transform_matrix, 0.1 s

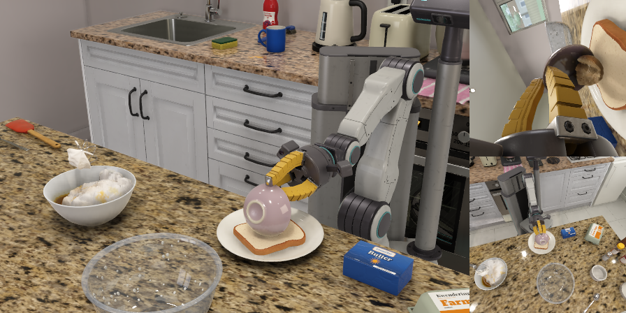R 369 -201 108, 84 -55 3, 4 0 -100, 9. Camera 1307 -122 601, -90 -14 -41, -14 99 -2
matrix: -0.545 0.038 0.838 0.369 -0.838 -0.001 -0.545 -0.201 -0.020 -0.999 0.032 0.108; gripper: 0.009

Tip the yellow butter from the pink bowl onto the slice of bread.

matrix: -0.538 0.046 0.842 0.378 -0.843 -0.026 -0.537 -0.205 -0.002 -0.999 0.053 0.107; gripper: 0.003
